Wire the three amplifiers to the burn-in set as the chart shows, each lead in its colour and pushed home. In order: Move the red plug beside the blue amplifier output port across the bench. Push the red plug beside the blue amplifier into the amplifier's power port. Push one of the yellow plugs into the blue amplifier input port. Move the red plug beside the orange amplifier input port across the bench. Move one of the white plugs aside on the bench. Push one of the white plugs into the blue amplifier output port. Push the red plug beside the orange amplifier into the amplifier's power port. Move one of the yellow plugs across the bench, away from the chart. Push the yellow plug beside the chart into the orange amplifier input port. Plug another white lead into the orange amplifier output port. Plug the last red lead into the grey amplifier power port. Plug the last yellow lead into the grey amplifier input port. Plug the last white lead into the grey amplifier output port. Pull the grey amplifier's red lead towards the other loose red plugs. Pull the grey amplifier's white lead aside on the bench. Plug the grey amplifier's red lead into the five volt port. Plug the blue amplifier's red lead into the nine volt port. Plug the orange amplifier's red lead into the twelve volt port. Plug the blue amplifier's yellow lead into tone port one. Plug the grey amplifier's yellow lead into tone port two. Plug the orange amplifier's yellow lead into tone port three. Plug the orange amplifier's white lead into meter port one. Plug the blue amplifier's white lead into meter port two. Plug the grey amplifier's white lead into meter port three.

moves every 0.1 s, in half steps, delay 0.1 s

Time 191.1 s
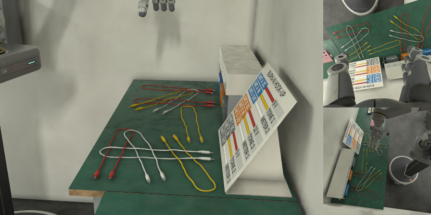C521 R494533576500600500539500592152t500408676i530590678m500590678r470590678e399455550

hold
Ri500503499r500503499
Ri500513494r500513494
Ri500520490r500520490
Ri500527483r500527483
Ri500521485r500521485
Ri500513490r500513490
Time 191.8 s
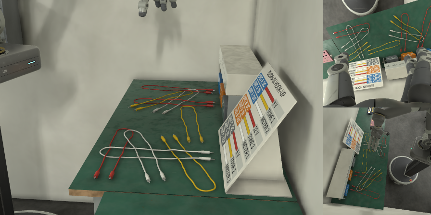C521 R494533576500600500539500592152t500407676i530615665m500590678r470615665e399455550

Ri500507494r500507494
hold
Rt500501500m500499500
R502504494t500509500m500491500
R505508484500504497500t500512500m500488500
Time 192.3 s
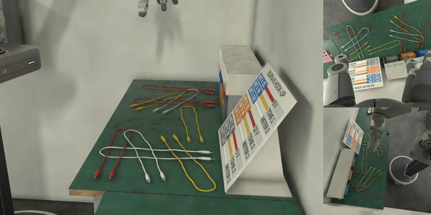C521 R494533576500600500539500592152t500408676i530625657m500589678r470625657e399455550

R508514469498506496500t500511499m500489499
R511520456499508494500t500509499m500490499
R516530442499510492500t500507500m500489500
R519534432497514490500t500507500m500488500
R521538423497516490500t500507500m500488500
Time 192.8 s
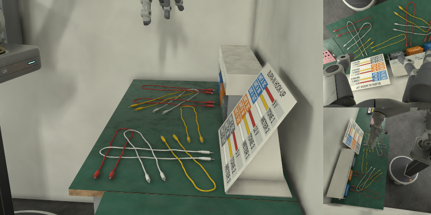C521 R498539564505600498546499589122t500424676i530625657m500569678r470625657e398455547

R525542414496516489500t500507500m500488500
R527546410496516489500t500508500m500488500
R526546409494518488500t500508499m500488500
R525546411494518488500t500509500m500488497
R526544412494516488500t500509500m500488491
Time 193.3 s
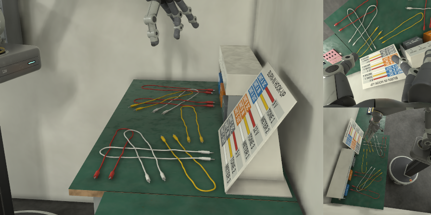C521 R505552539514599492560498580093t500435676i530625657m500551678r470625657e400456542

R526544412494516488500t500510500m500487485
R526546409494518488500t500510500m500488486
R526546412493518490500t500510500m500489491
R527546410491518488500t500511494m500490496
R527544410491518488500t500512489m500489499
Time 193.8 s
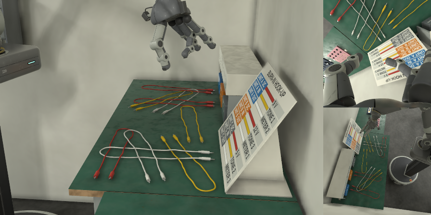C521 R513565514521596484572495569059t500448676i530625657m500530661r470625657e406461536

R525542414491516488500t500512485m500489500
R523540422492514491500t500513487m500495500
R522534434493514492500t500510492m500496500
R518528446493512492500t500507496
R513520460494508495500t500505499
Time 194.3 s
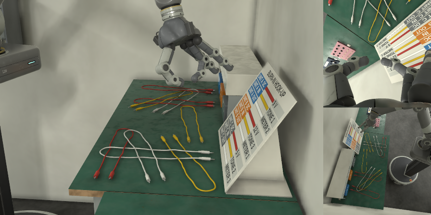C521 R519576492526593474582493557028t500468658i530625657m500519660r470625657e414468530

R509514474495504496500t500504500
R506506485497502498500t500507501
R502502494498502499500
R500500497t500505500
Rt500501500
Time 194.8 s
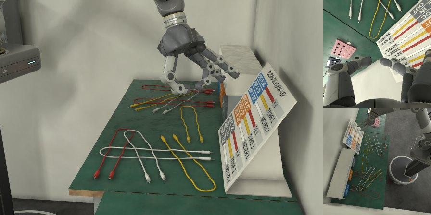C521 R521578487527592471584493555019t500476658i530625657m500518660r470625657e417471529

R500500500t500501499i500498502m500496498r500498502
Rt500503500i500500501m500499500r500500501
Rt500502499i500499501m500497499r500499501 B500500503
Rt500505498i500495504m500494497r500495504 B500500511
Rt500501500i500501499m500502501r500501499 B500500522
R500500503 B500500532
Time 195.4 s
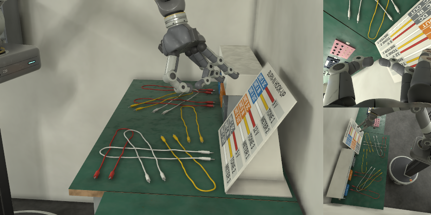C521 R523578491527592472582493556010t500480657i530619662m500513658r470619662e418471530

Ri500505496r500505496 B500500542
R500500503i500504496r500504496 B500500551
Ri500502498r500502498 B500500558
B500500564
R499500502 B500500570
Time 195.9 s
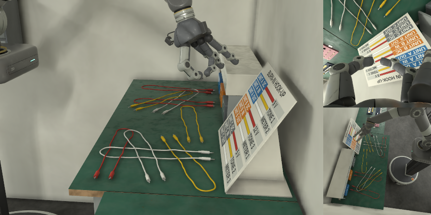C521 R533578526532592477570493571015t500480658i530624657m500518660r470624657e422471544

B500500574
R500498503 B500500577
B500500578
B500500576
B500500574
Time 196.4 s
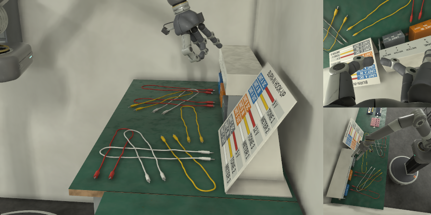C521 R535578584537592487547493588015t500479658i530624657m500518660r470624657e423471567

B500500571
B500500566
R500500497 B500500560
B500500552
B500500544
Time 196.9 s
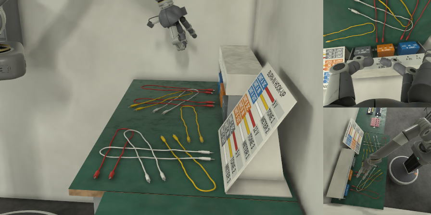C521 R522578632539592497523493597015t500479658i530625657m500518660r470625657e419471588

R501500498 B500500534
R501500498 B500500524
R502500497 B500500514
R502500494 B503500505
B513500500
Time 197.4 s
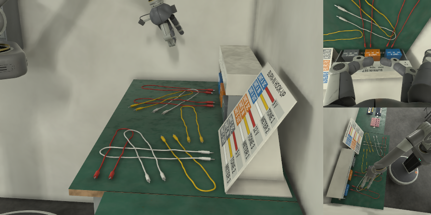C521 R515578649540592501513493599015t500479658i530625657m500518660r470625657e415471597

B528500499
R505504504 B542500499
B548500500
B547500500
B540500500
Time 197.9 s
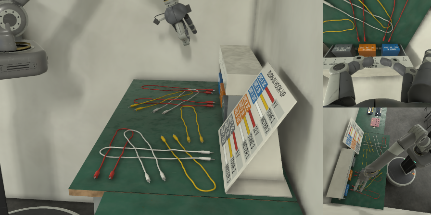C521 R533579658539592501513493599015t500479658i530625657m500518660r470625657e430471605

B527500500
hold
hold
hold
hold
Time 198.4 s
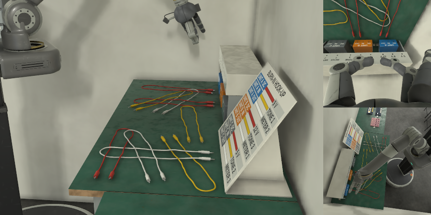C521 R540578661540592501513493599015t500479658i530625657m500518660r470625657e441471610

hold
hold
R498498499
R500504500
R500516500e500514500
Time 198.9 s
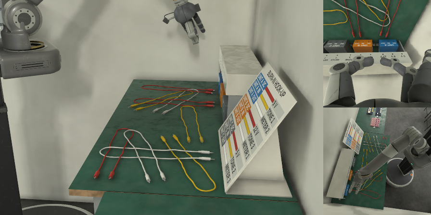C521 R540578662540592501513493599015t500479658i530625657m500518660r470625657e441471610

R500528500e500530500
R500538500e500540500
R500548500e502544501
R500550500e503544502
R500544500e502540501
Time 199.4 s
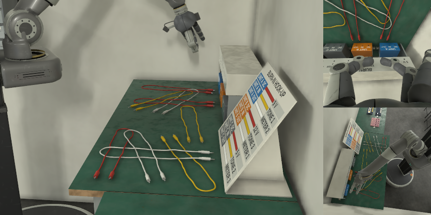C521 R540589661539592501513493599015t500479658i530624657m500518660r470624657e441479610

R500538500e500538500
R500538500e500538500
R500534500e498538499
R500536500e498540499
R500542500e500542500
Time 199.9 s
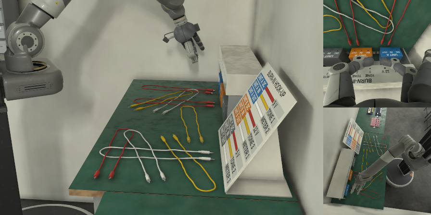C521 R540600662539592501513493599015t500479658i530625657m500518660r470625657e441490610

R501542498e500542500
R501542498e500542500
R500536500e498540499
R500526500e497536498
R500514500e497522498
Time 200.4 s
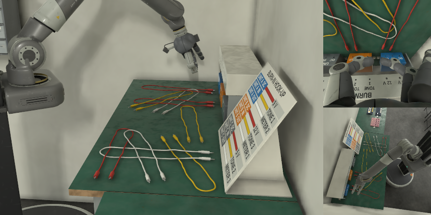C521 R541611662539592501513493599015t500479658i530625657m500518660r470625657e441502610

hold
hold
hold
hold
R500502500
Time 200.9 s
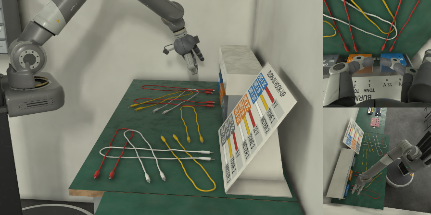C521 R541612662540592501513493599015t500479658i530625657m500518660r470625657e441504610

R508510503
R516522509
R525538514
R532548517
R538554519
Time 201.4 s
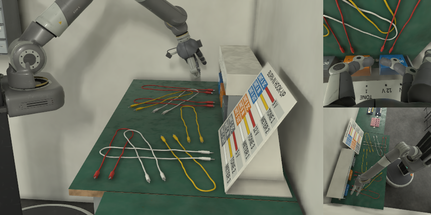C521 R545618664539592501513493599015t500479658i530625657m500518660r470625657e444509612

R542556521
R534548518
R525538514
R516522509
R508512506
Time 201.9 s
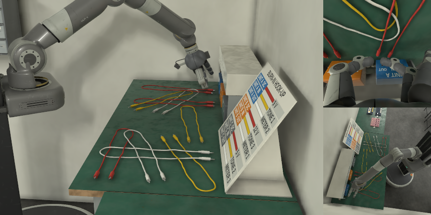C521 R554631668539592501513494599015t500479658i530624657m500518660r470625657e454522618

R503504502
hold
hold
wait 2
R498506503500498500500
R497514508500496500500
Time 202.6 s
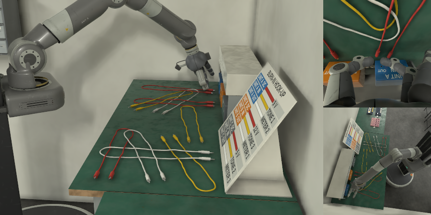C521 R555632669539592501513493599015t500479658i530625657m500518660r470625657e454524618

R497522508500496500500
R495526506500496500500
R496526502
R499522502
R500514500
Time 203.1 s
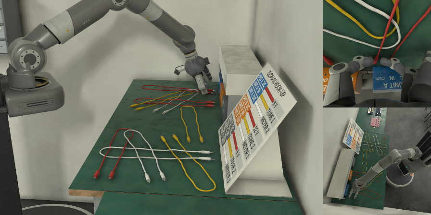C521 R554639670539592502510493599015t500479658i530625657m500518660r470625657e456526619

R500506500
hold
R500502500
Rt500500501
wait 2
Rt500505501m500495500
Rt500505500
Rm500495500
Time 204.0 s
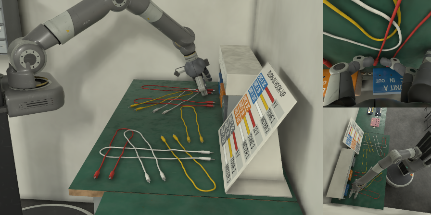C521 R554640670539592502510494599014t500480658i530625657m500517660r470625657e456527620

Rt500504500m500495500
Rm500495500
Rt500499500m500499499
Rt500505496i500497503m500490493r500497503
Rt500511492i500493506m500481487r500493506
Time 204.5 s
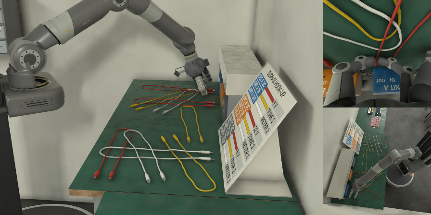C521 R554640670539592502510493599004t500484658i530625657m500512661r470625657e456527620

Rt500516490i500493506m500475483r500493506
R500502500i500492506r500492506
Rt500517489i500492506m500474482r500492506
R498498499i500492506m500475483r500492506
R496492499i500492506r500492505
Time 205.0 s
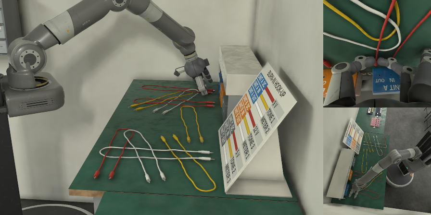C521 R553640671539592503510493599004t500484658i530619662m500511660r470614665e456527619

R490486500i500492506r500492505
R487482500t500518488i500492505r500493504
R487480500t500516489i500492505m500477485r500493504
R492480501t500513491i500492505m500482489r500493504
R494484501t500510494i500492505m500487493r500493504
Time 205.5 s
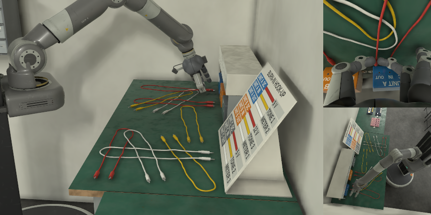C521 R551636671539592503510493599004t500484659i530608669m500511660r470603673e454523619

R496492499t500509494i500492505m500488494r500495502
Ri500494503r500498500
R500498500i500497501
Rr500498500
Ri500498500r500498501
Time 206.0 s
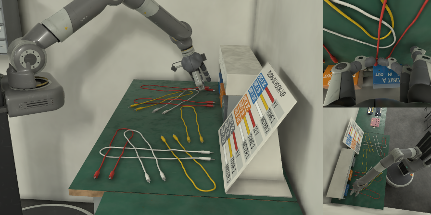C521 R550634671539592502510493599004t500484658i530597676m500511661r470596676e453522619

hold
Ri500497501
Ri500514493r500514493
Ri500516491r500516491
Ri500516491r500516491
Ri500515490r500515490
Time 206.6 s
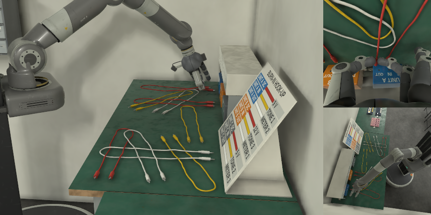C521 R550634671539592502510493599004t500484658i530608669m500511661r470607670e453522619

Ri500514489r500514489
Ri500511491r500512490
Rr500508493
hold
hold
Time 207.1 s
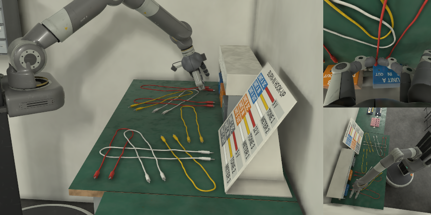C521 R550634671539592502510493599004t500484658i530624658m500511661r470625656e453522619

hold
R497500500500508500500
R493500500501516498500
R487500500501522498500
R483498500500530500500
R480498497500538500500
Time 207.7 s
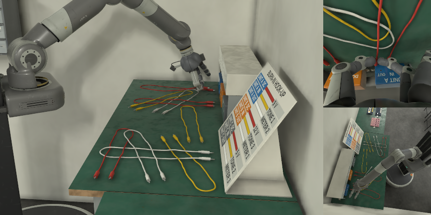C521 R548634671540592499520492598004t500484658i530625657m500511661r470626656e451522622

R475500496498544499500
R469500494498552499500
R464500491500558500500
R462500487500562500500
R461500486498562499500
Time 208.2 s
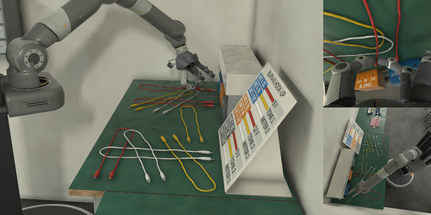C521 R541633669536592482562492578004t500484658i530625657m500511661r470626656e445523632

R460500487497562500500
R460500487499564502500
R458500489499564502500
R456500492500562500500
R451500496500562500500
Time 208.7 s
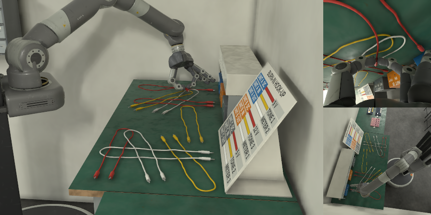C521 R529633665519591464596491528004t500484658i530625657m500511661r470626656e442528640

R448500499499562502500
R449500502500562503500
R445502506500564503500
R444500508499564502500
R443500512499562502500
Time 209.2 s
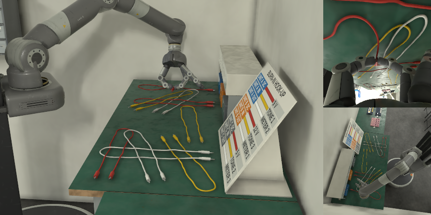C521 R514633665495592460594491467004t500484658i530625657m500511661r470626656e441531643

R443500512502562501500
R443500512502562501500
R444500515502562501500
R444504518500562503500
R449504514500554503500
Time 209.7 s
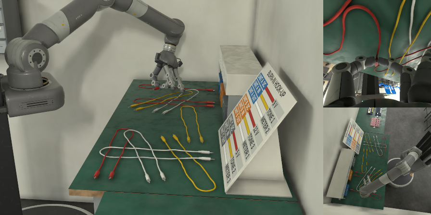C521 R498633669473592471558491419004t500484658i530625657m500511661r470626656e439529643

R456504512502548501500
R463506510503540500500
R470510507502532501500e494482491
R481520506502518501500
R496526502502506501500
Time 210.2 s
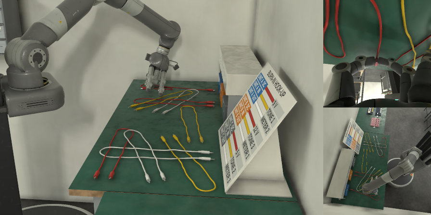C521 R485635672463592486517492402004t500484658i530625657m500511661r470626656e435523642

R500520500
R500510500
hold
hold
hold
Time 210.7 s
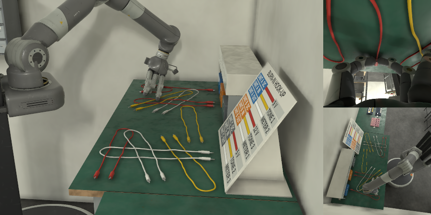C521 R485640673462592488515493401004t500484658i530625657m500511661r470626656e436525642

Rt500504498m500493497
Rt500500501i500501500m500499500
Rt500498500m500502500
Rt500497500m500503500
Rt500495500m500505500
Rm500506500r500499501
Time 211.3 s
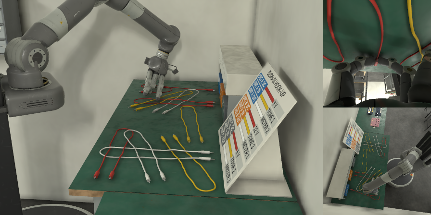C521 R485640673462592488515493401006t500483658i530625657m500513661r470626656e436525642

Rt500496500m500504499
Ri500499500
hold
Rt500499500
R494500498
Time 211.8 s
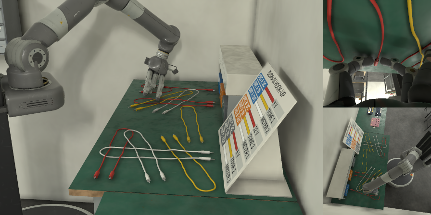C521 R485640673462592488515493401016t500479658i530624657m500518660r470625656e436525642

R482496497t500501500i500501500
R471486496
R464468495
R480464497498488499500t500501500
R516472502498466499500
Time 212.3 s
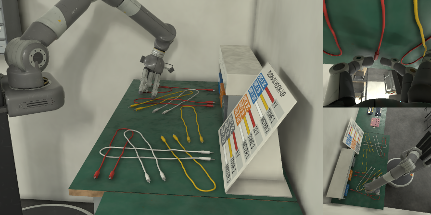C521 R479636672462592488515493401015t500479658i530625656m500518660r470625656e432519641

R543484510499448502500
R556492509496440502500
R558496509496438502500
R558500509497436500500
R560500507497436500500
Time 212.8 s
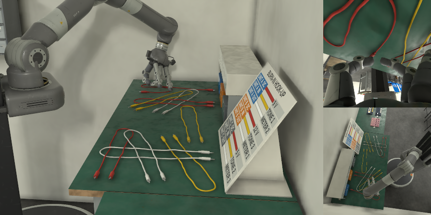C521 R490631673472591470559492419015t500480658i530625657m500518660r470625657e435526644

R557500508497438500500
R558500509498438499500
R560500507498436499500
R558500506498436499500
R558500506498436499500
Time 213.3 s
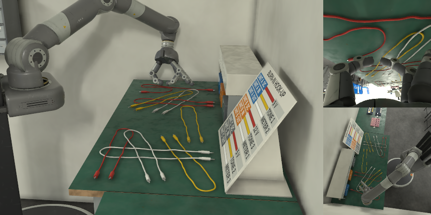C521 R507631675494590457595491469015t500480658i530625657m500518660r470625657e438534647

R560500507498436499500
R560500507500436497500
R559500505500438497500
R560498503500438497500
R562502504501436498500
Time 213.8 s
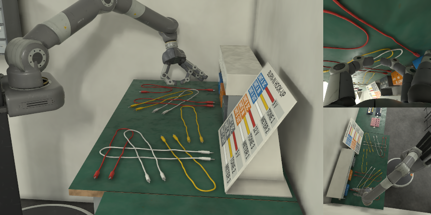C521 R524632677520590460595492530015t500480658i530625657m500518660r470625657e439533646

R565502504501436498500
R569500502501438498500
R572500501501438498500
R569502502501442498500
R563502500502450497500
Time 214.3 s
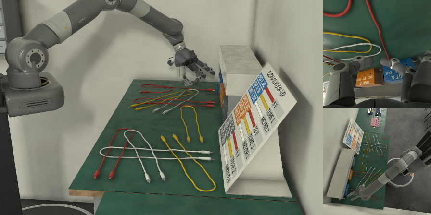C521 R543632679540589478560492579015t500480658i530625657m500518660r470625657e445530638

R553500500502460497500
R543500500501470498500
R530502500501480498500
R518502499501488498500
R507500500503494500500
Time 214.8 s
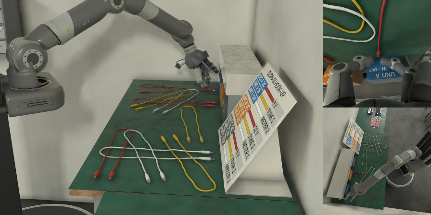C521 R557632679546589493529492595015t500480658i530625657m500518660r470625657e452532630

hold
R501500498500500500500
R500498500
hold
hold
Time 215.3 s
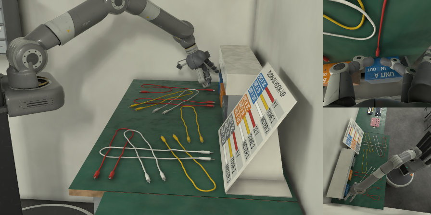C521 R558632679546589495526492596015t500480658i530625657m500518660r470625657e453532629

hold
R498508503
R495514506500502500500
R495520506
R495524506500502500500
R496526505
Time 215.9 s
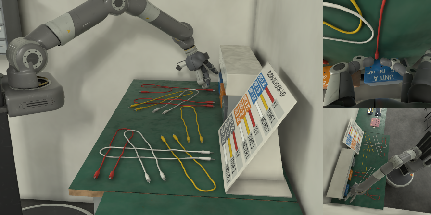C521 R557635680546589495527492596015t500480658i530625657m500518660r470625657e453533631

R500520503
R500512500
R500506500
R499504502
hold
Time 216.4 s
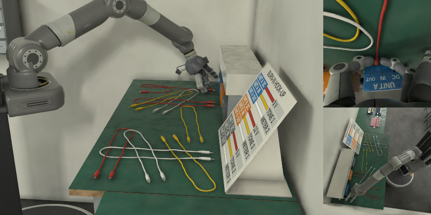C521 R557640681546589494528492596015t500480658i530625657m500518660r470625657e453536632

hold
Rt500504500m500495500
hold
Rt500504500m500495500
Rt500504501m500495500
Rm500495500
Rt500504500m500495500
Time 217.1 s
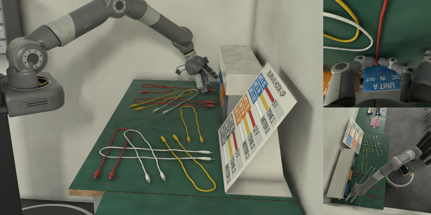C521 R557640681546589494528492596005t500484658i530625657m500512660r470625657e453536632

Rt500502498i500499501m500494496r500498501
Rt500508494i500496503m500485490r500494505
Rt500514490i500492506m500476482r500493506
Rt500516489i500493506m500475481r500492506
R498502499t500517489i500492506m500473481r500492506
